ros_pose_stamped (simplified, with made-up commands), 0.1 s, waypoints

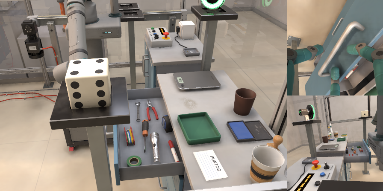R 704 107 96, -1 47 -88, 0 88 47, 61, tips 0 -41 179, 35 20 179, -35 20 178. Camera 1642 194 836, -83 9 -55, 11 99 -1
pose: {position: {x: 0.7039, y: 0.1070, z: 0.0964}, orientation: {x: 0.001, y: -0.971, z: -0.240, w: 0.004}}
gripper: {position: 0.0613}
thumb: {thumb_x: 0.0000, thumb_y: -0.0407, thumb_z: 0.1788}
index: {index_x: 0.0352, index_y: 0.0199, index_z: 0.1788}
middle: {middle_x: -0.0348, middle_y: 0.0203, middle_z: 0.1785}

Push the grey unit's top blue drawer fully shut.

pose: {position: {x: 0.7050, y: 0.1085, z: 0.0834}, orientation: {x: 0.001, y: -0.971, z: -0.241, w: 0.000}}
gripper: {position: 0.0619}
thumb: {thumb_x: 0.0000, thumb_y: -0.0412, thumb_z: 0.1790}
index: {index_x: 0.0351, index_y: 0.0198, index_z: 0.1788}
middle: {middle_x: -0.0350, middle_y: 0.0206, middle_z: 0.1785}
